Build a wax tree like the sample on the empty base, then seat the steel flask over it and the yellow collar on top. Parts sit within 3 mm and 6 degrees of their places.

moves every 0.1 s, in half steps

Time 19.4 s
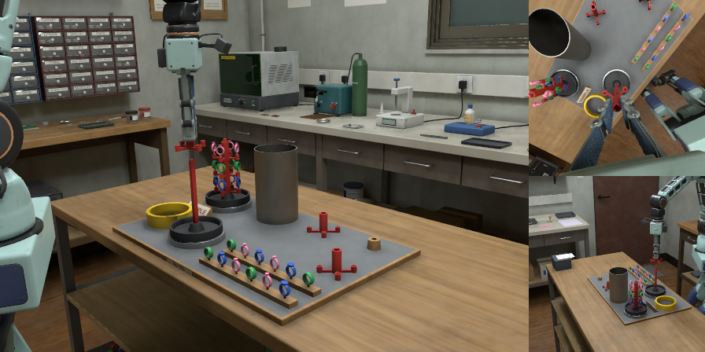C515 R460544515500600501504501400018e417441445

R499520502
R500522500
R500520500500502500500
R500516500
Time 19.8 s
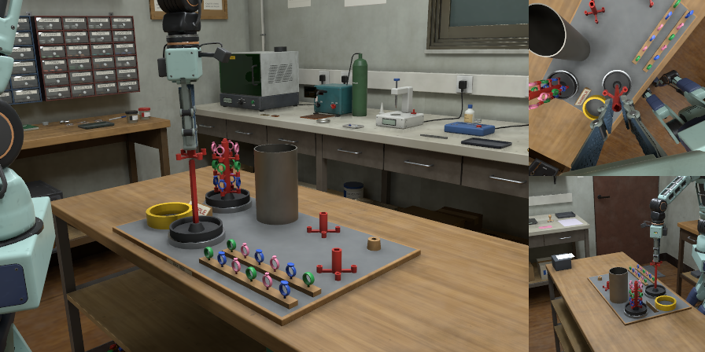C515 R460549515501600501503501400018e418442446

R500512500
R500510500
R500508500
R500506500
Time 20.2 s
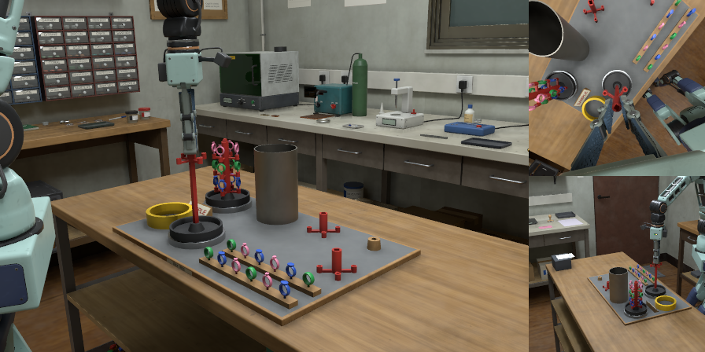C515 R460551515501600501503501400018e418442447

R500504500
hold
hold
hold
R500512500
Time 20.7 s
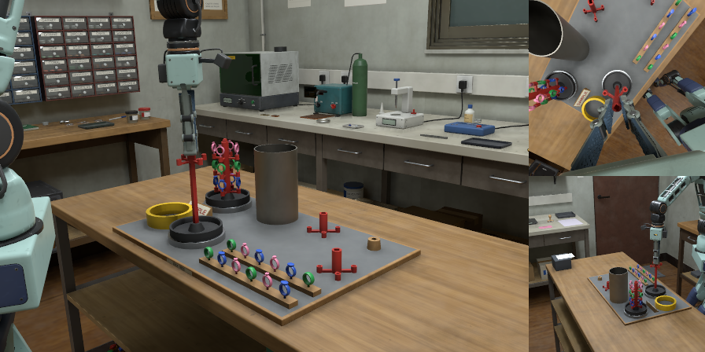C515 R460551515501600501503501400018e418442447

R500526500
R500544500
R500556500
R500564500
